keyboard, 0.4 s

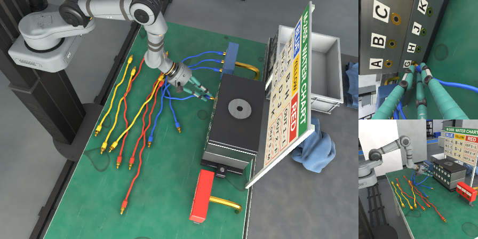R 183 1008 678, 79 58 -21, -50 41 -76, 21. Base. Camera 1081, 5 88 48, 100 -6 0

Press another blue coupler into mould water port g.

> d6 s2 x11
